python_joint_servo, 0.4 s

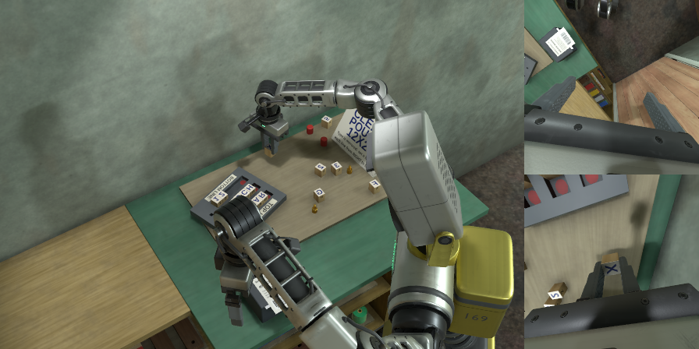R joints 98 60 -110 61 -80 81 -60, 499 -490 78, 0 0 -100, 87 -49 0, 25. L joints -21 144 55 82 139 -110 37, 372 233 448, 0 0 -100, 0 100 0, 110. Torso joints 381. Base. Camera 160 836 1453, 18 -65 -74, -97 -23 -4
right.servo_j([1.712, 1.044, -1.925, 1.072, -1.398, 1.405, -1.054])
right.gripper.move(0.025)
left.servo_j([-0.374, 2.515, 0.955, 1.424, 2.431, -1.920, 0.650])
left.gripper.move(0.110)
torso.move(0.381)
base.move(0.000, 0.000, 0.000)

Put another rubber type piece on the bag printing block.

right.servo_j([1.702, 0.962, -1.916, 1.073, -1.389, 1.404, -0.267])
right.gripper.move(0.000)
